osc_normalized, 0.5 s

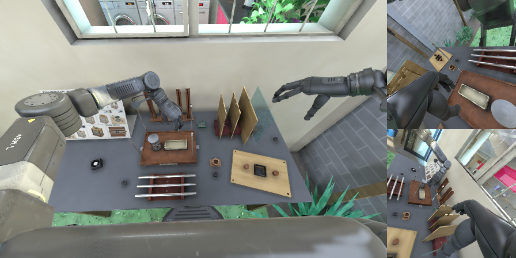R 386 -346 374, 12 17 -98, 56 80 21, 96, tips 15 -12 123, 21 106 124, 4 106 125, -13 107 122, -28 104 102. L 477 86 178, 4 4 -100, 55 83 5, 39, tips 15 -20 124, 24 -74 125, 6 -74 125, -10 -40 66, -21 -39 59. Base. Head -2 54. Camera 66 -5 712, 58 -2 -81, -3 -100 0

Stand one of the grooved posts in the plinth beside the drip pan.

[0.000, 0.000, 0.000, 0.000, 0.000, 0.000, -1.00, 0.000, 0.000, 0.000, 0.000, 0.000, 0.000, 0.000, 0.000, 0.000, 0.000, 0.000, 0.000, 0.000, 0.000, 0.000, 0.203, -0.030, 0.145, -0.018, 0.004, 0.553, 0.20, 0.000, 0.000, 0.000, 0.000, 0.000, 0.000, 0.000, 0.000, 0.000, 0.000, 0.000, 0.000, 0.000, 0.000, 0.000, 0.000, 0.000, 0.000, 0.000, 0.000]
